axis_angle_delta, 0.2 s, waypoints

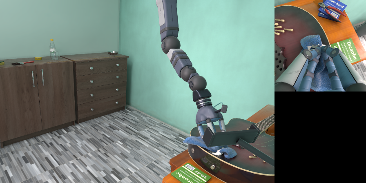R 504 -52 857, 64 -7 -77, -61 -65 -45, 0, tips 0 -5 149, 9 1 148, 4 10 148, -8 0 150. Base. Camera 941 -654 1282, -83 46 -32, 47 88 5

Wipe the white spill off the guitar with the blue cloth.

position: -0.4 0.9 2.7; rotation: 0.85 -0.45 -0.25 0.1; thumb: 0.0 3.4 -2.6; index: -4.4 -0.1 -3.9; middle: -0.3 -4.5 -3.8; ring: 4.6 0.0 -4.2
base: 0.1 -0.1 0.0
